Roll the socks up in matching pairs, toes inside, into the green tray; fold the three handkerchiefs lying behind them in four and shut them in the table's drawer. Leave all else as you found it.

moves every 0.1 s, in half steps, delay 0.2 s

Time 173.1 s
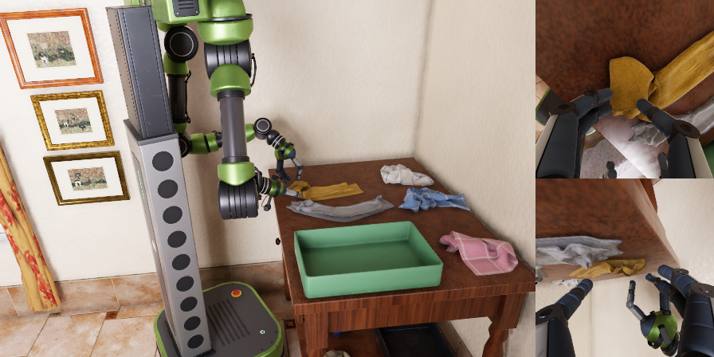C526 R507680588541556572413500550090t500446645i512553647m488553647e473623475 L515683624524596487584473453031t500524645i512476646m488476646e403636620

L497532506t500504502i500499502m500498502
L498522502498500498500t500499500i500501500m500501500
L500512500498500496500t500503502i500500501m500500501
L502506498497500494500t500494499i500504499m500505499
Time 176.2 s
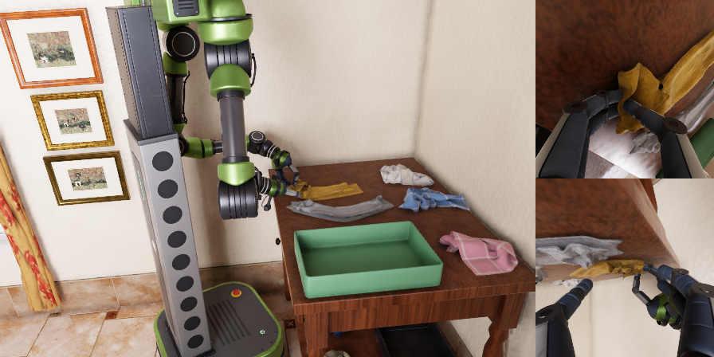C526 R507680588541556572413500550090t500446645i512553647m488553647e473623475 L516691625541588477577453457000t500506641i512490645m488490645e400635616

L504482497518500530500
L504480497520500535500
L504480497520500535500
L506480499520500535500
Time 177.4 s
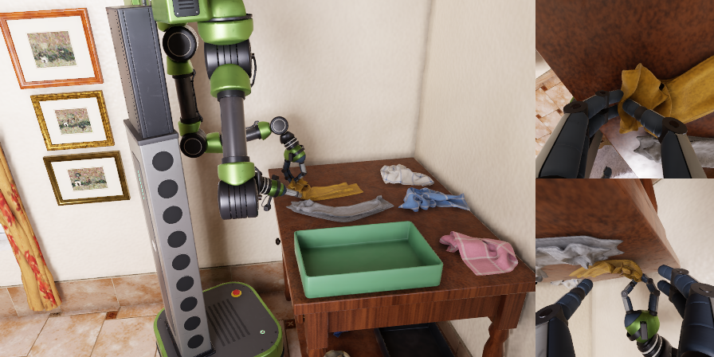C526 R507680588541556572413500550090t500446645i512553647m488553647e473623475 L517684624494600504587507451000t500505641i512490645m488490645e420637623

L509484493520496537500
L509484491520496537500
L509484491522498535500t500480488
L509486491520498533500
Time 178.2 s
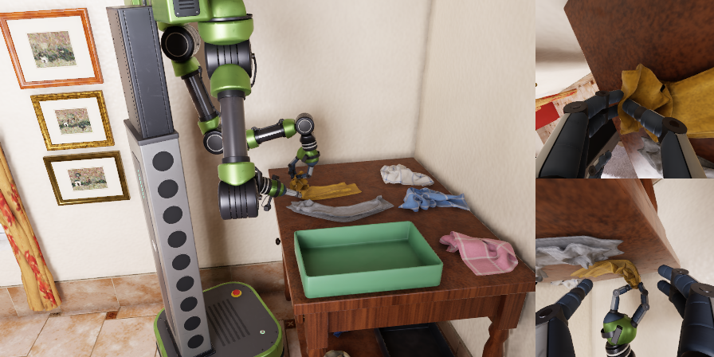C526 R507680588541556572413500550090t500446645i512553647m488553647e473623475 L520680622458587524578548460000t500505640i512490645m488490645e444634622

hold
hold
hold
hold
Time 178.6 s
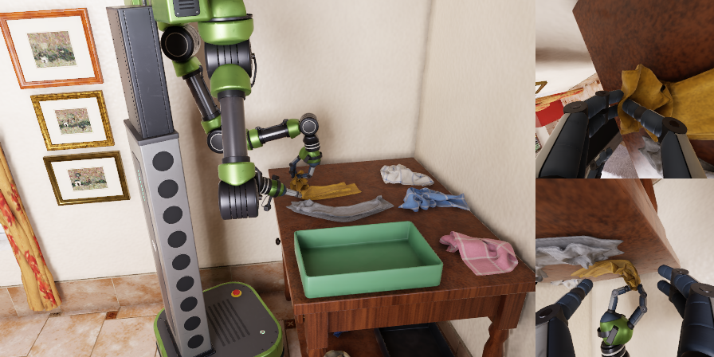C526 R507680588541556572413500550090t500446645i512553647m488553647e473623475 L520679622454585526576553461000t500505640i512490645m488490645e447633621

hold
L500498500504500502500
L500498500505500507500
L502498498508500513500
L502496498510498515500
L504496497512498518500
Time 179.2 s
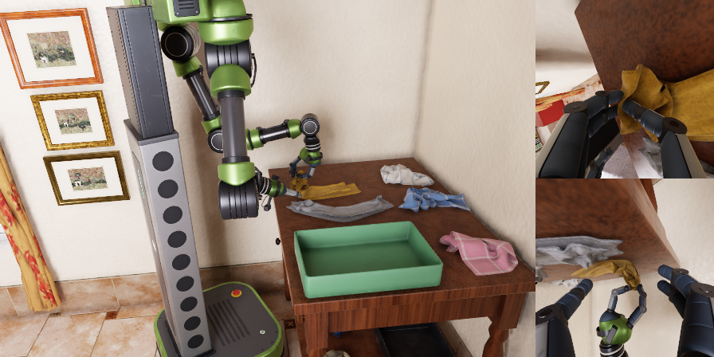C526 R507680588541556572413500550090t500446645i512553647m488553647e473623475 L520679622453584527574555462000t500505640i512490645m488490645e448633621

L506496497512498518500
L508496497512498520500
L511498495512498520500
L513498495512500520500
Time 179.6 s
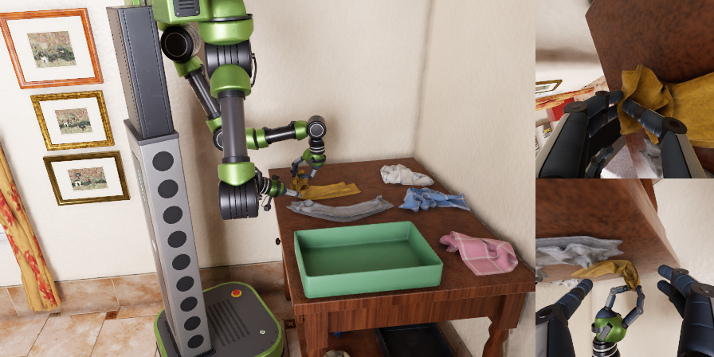C526 R507680588541556572413500550090t500446645i512553647m488553647e473623475 L521679621445577532569564466000t500505640i512490645m488490645e453631620

L515498494512500518500
L515498494512500518500
L515498494512498518500
L517500492512498518500
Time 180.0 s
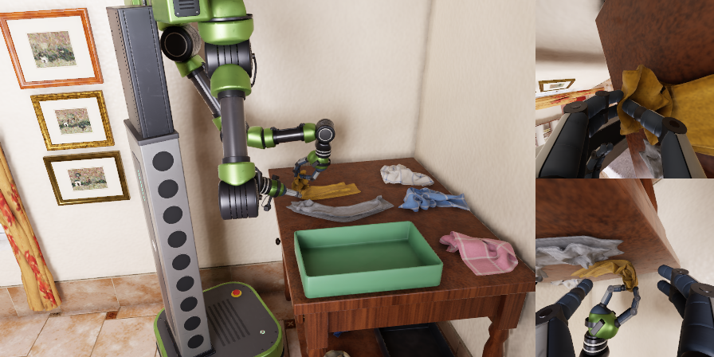C526 R507680588541556572413500550090t500446645i512553647m488553647e473623475 L523678621437569536562573471000t500505640i512490645m488490645e461628618

L519500492512498518500
L521502492512500518500
L523502491512498516500
L531506490511498511500
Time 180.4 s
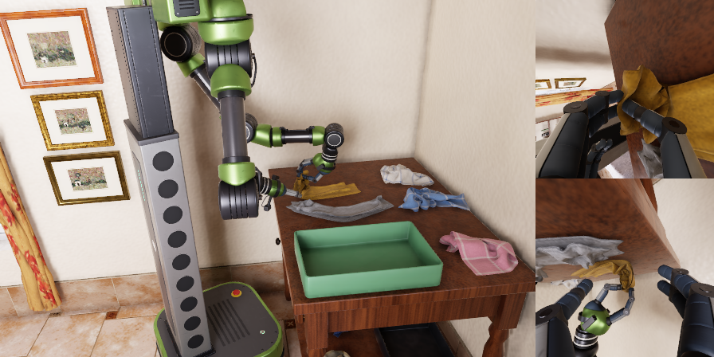C526 R507680588541556572413500550090t500446645i512553647m488553647e473623475 L526678620430559540555580476000t500505640i512490645m488490645e469623616

L540512489511496507500
L546520487
L548526488506498501500
L540524489502500498500
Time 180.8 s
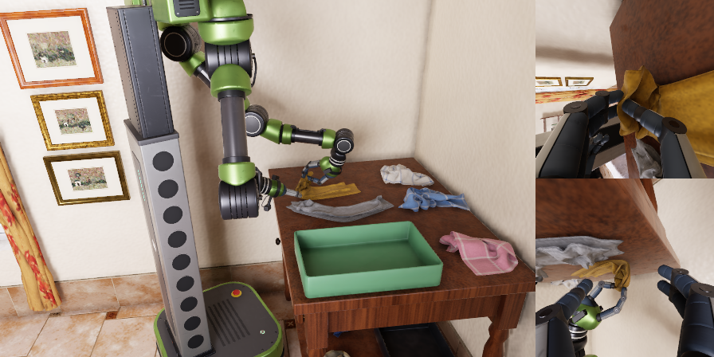C526 R507680588541556572413500550090t500446645i512553647m488553647e473623475 L531679618426552542549585482000t500505640i512490645m488490645e480615613

L525520493498500496500e585390484
Le552426490
hold
L498502500
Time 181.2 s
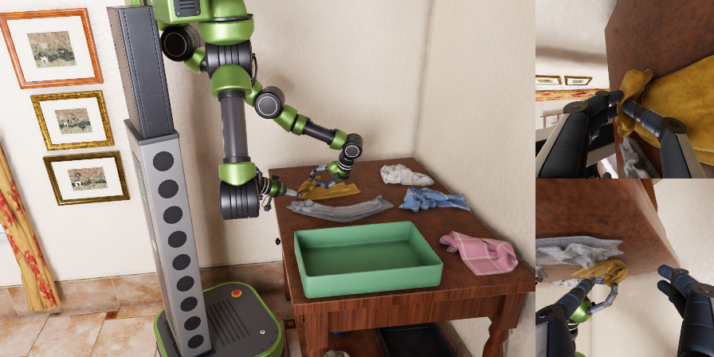C526 R507680588541556572413500550090t500446645i512553647m488553647e473623475 L538683616426551543549585484000t500505640i512490645m488490645e496597609

hold
hold
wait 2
L506504499489494495500e478538517
L514508498475490489500
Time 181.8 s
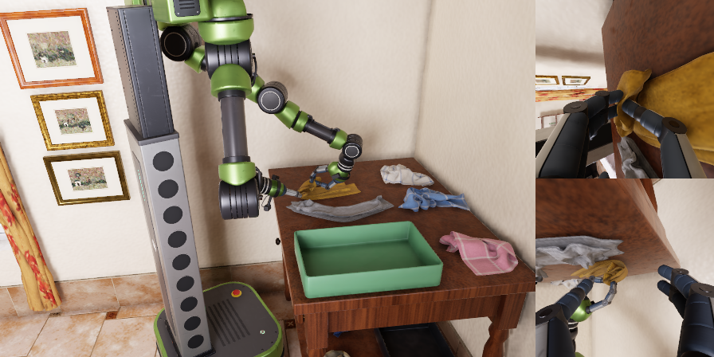C526 R507680588541556572413500550090t500446645i512553647m488553647e473623475 L538684616426552542550585483000t500505640i512490645m488490645e498593609

L519512496472490480500
L517510496477494477500t500481489
L513504495483496476500t500487494i500514493m500516493
L509498495489498478500t500501501i500502498m500503498
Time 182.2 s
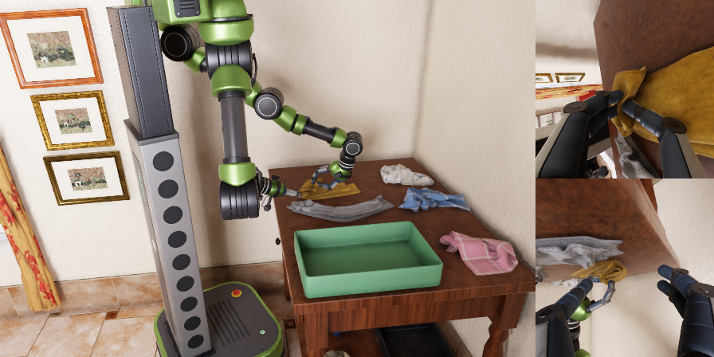C526 R507680588541556572413500550090t500446645i512553647m488553647e473623475 L540685615427559535555581478000t500505640i512490645m488490645e494601612

L506496497t500512505i500494501m500495501
L506498497497500492500t500514505i500492502m500493501
L506500497495500489500t500515504i500491502m500491501
L508500497492500481500t500507501i500495501m500495501
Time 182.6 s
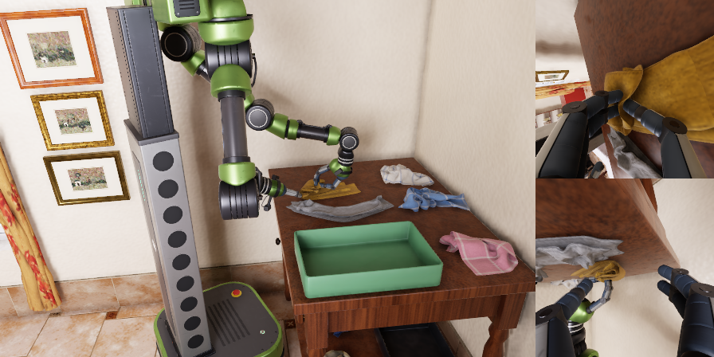C526 R507680588541556572413500550090t500446645i512553647m488553647e473623475 L542686614434570529564572473002t500508642i512489645m488489645e485610615

L508498497487500472500t500502500i500498500
L508496497486500466500t500499500
L509494495484500464500
L509492495485500462500t500499500
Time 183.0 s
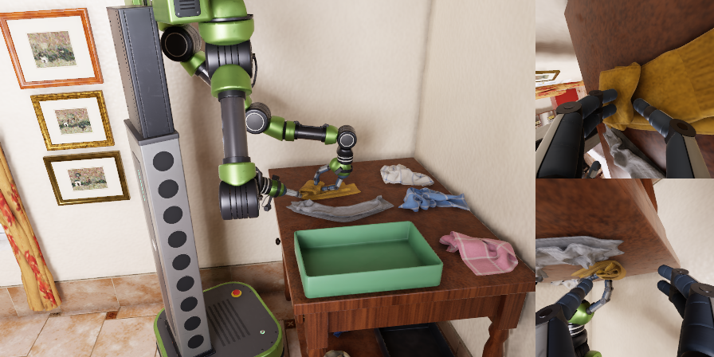C526 R507680588541556572413500550090t500446645i512553647m488553647e473623475 L544686614440576526570565470022t500521646i512481647m488482647e481614615

L507488495483500462500
L506486497483500462500t500502500i500498500m500498500
L504480498483500462500
L502476500483500462500t500504500i500496500m500496500
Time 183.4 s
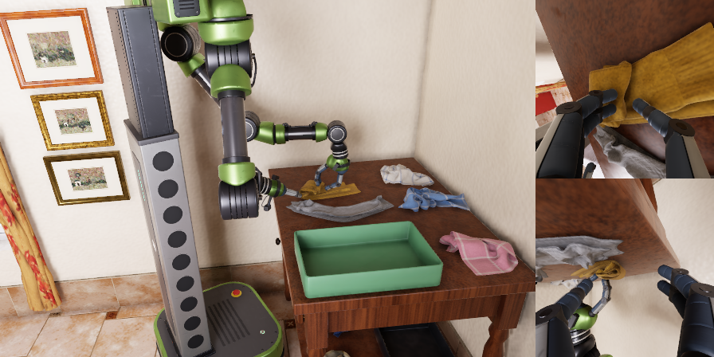C526 R507680588541556572413500550090t500446645i512553647m488553647e473623475 L546686613457588519581547465021t500520646i512482647m488481647e470623618

L498474500484500464500
L494474501486500468500
L494476501488500470500
L492478503489500474500
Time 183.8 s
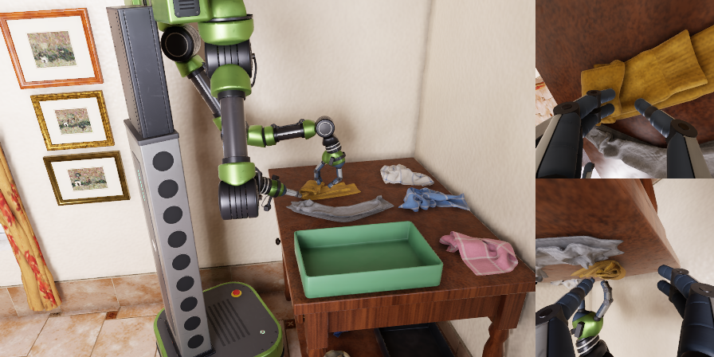C526 R507680588541556572413500550090t500446645i512553647m488553647e473623475 L548683612476596510589526462027t500523646i512478647m488478647e459629620

L494484503492500481500
L496490502
hold
hold
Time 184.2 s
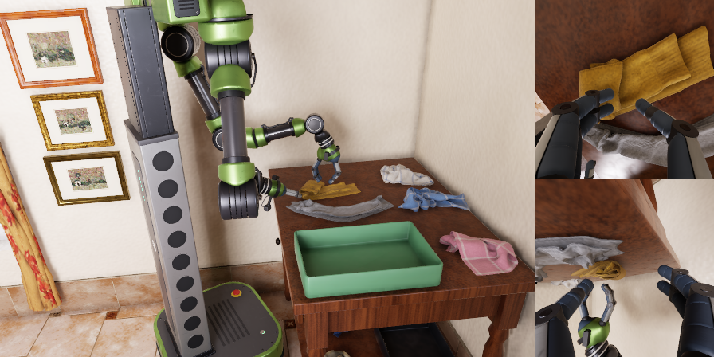C526 R507680588541556572413500550090t500446645i512553647m488553647e473623475 L547680612490599504591511461029t500524646i512477647m488477647e451632622

hold
L485500504497500494500t500503500i500497500m500497500
L473500507494500487500
L458502513491500479500
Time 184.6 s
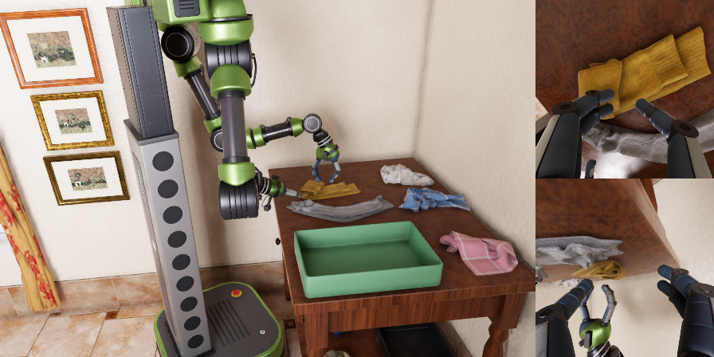C526 R507680588541556572413500550090t500446645i512553647m488553647e473623475 L547679612492600504591509461029t500524646i512477647m488477647e450632622

L448502516489500472500
L442502517488500470500
L440502517486500468500
L440502517486500468500
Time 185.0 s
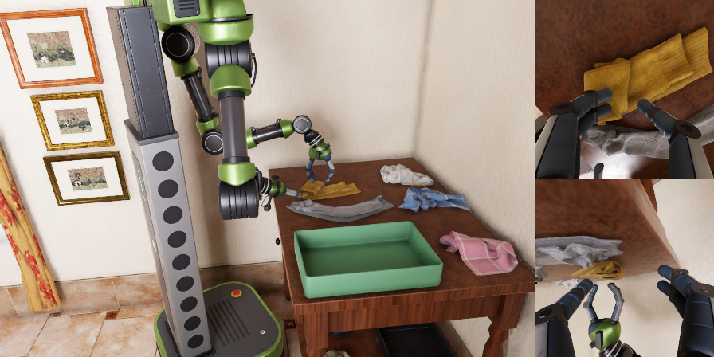C526 R507680588541556572413500550090t500446645i512553647m488553647e473623475 L542680614503600499592497460035t500527646i512475647m488475647e440635623

L440504517486500470500
L444504515487500472500
L452502514491500477500
L467500510494500483500
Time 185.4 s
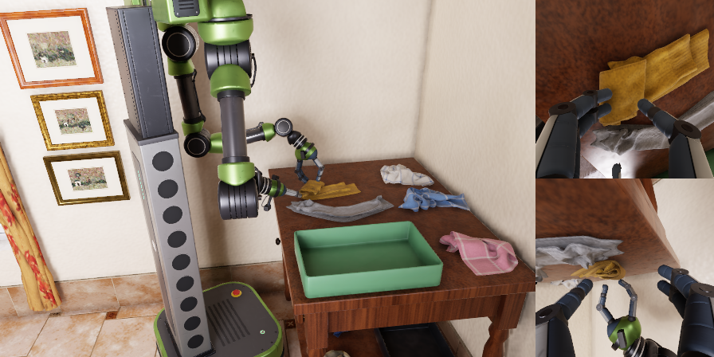C526 R507680588541556572413500550090t500446645i512553647m488553647e473623475 L533680616519598491590479461035t500527646i512475647m488474647e423637624

hold
hold
hold
hold
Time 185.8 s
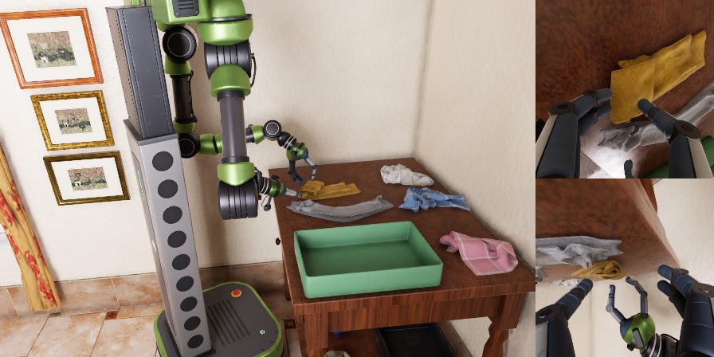C526 R507680588541556572413500550090t500446645i512553647m488553647e473623475 L528680618528595488587470462035t500527646i512475647m488474647e412637623

L491516493497500492500t500503500i500497500m500497500
L485530488494500485500
L481544488490500481500
L487544494490500481500t500500499i500499500m500500499
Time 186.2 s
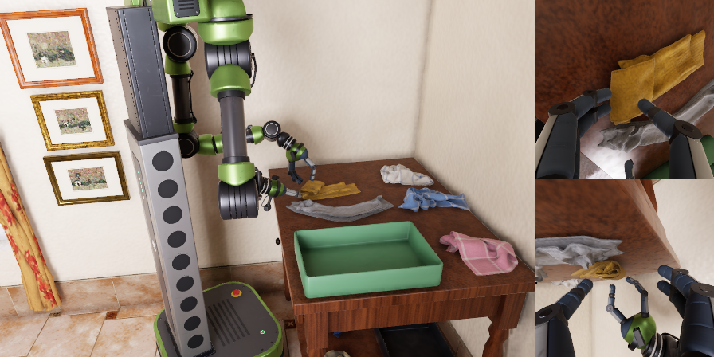C526 R507680588541556572413500550090t500446645i512553647m488553647e473623475 L528681617530595487587468462037t500528646i512473647m488473647e411637623

L492536499492500483500t500499500i500501500m500501500
L496528502494500485500
L500516500494500485500t500494499i500505499m500505499
L502510498494500485500t500497500i500503500m500503500
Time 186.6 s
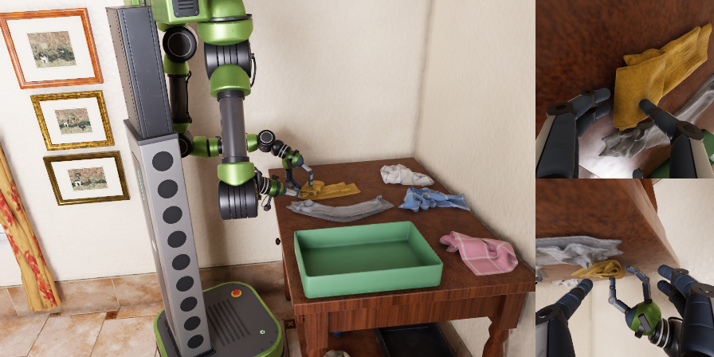C526 R507680588541556572413500550090t500446645i512553647m488553647e473623475 L526688616539591483583458464039t500529645i512472647m488472647e405636622

L502504498494500485500t500493498i500505499m500505499
L502502498494500485500t500486495i500511497m500511497
L502500498495500487500t500499500i500501500m500501500
L504500498495500489500t500490497i500508498m500508498
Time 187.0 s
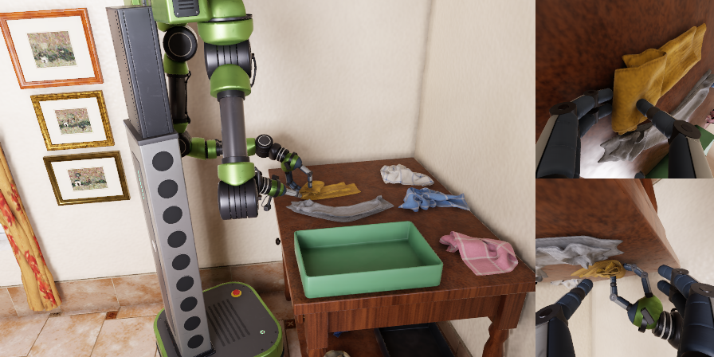C526 R507680588541556572413500550090t500446645i512553647m488553647e473623475 L527689616546587480579450465029t500523644i512477646m488477646e403636621

Lt500481493i500516495m500516495
L504498498t500473486i500522491m500522491
L504498498498498498500t500478489i500519493m500519493
Li500518493m500517493
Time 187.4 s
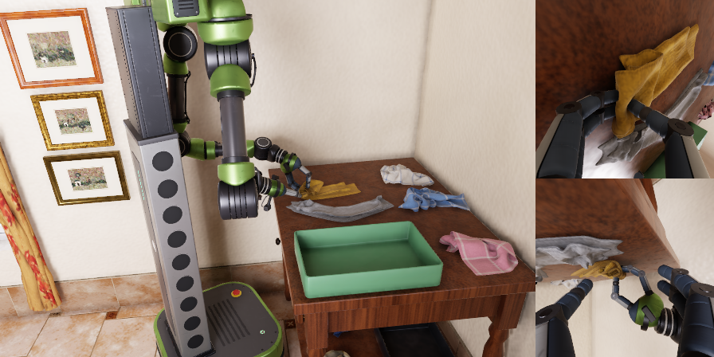C526 R507680588541556572413500550090t500446645i512553647m488553647e473623475 L528689615550584478577445466005t500510640i512487643m488488643e403636621

L502498498498500498500t500481490
L500498500m500517493
L500498500500500498500t500481490i500516493m500516493
Lt500480490i500517493
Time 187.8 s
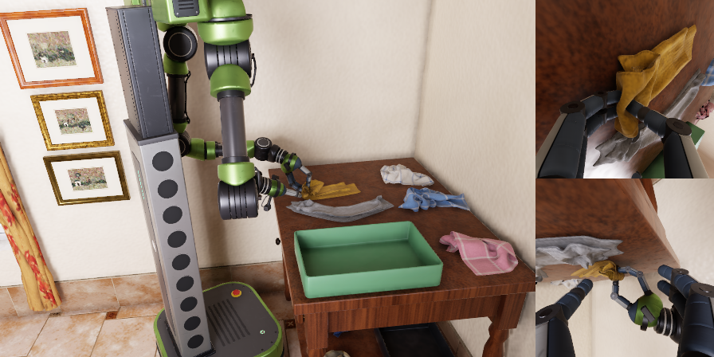C526 R507680588541556572413500550090t500446645i512553647m488553647e473623475 L528689615551583477576444467003t500510641i512489644m488489643e403636621

Lt500479489i500518492m500517493
L498500500
Lt500478488m500518492
hold
Li500519492
Li500519491m500519491
